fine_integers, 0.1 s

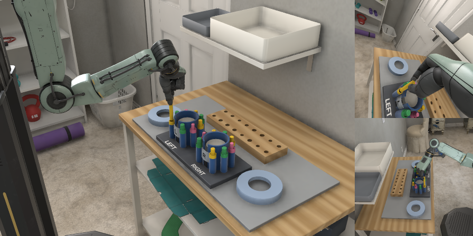R 432 137 199, 2 5 -100, 35 94 5, 0, tips 20 43 148, 21 71 150, 8 54 76, -14 51 67. Base. Camera 259 -1115 857, 13 85 -51, 98 -17 -4
43167,13706,19932,5557,30751,794,21,1965,4296,14806,2144,7058,14978,827,5398,7615,-1361,5140,6745,0,0,0

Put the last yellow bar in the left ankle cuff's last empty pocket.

43190,13703,18183,5568,30730,755,27,2058,5426,14442,2331,5940,14601,821,5313,7666,-1357,5101,6767,5,0,0
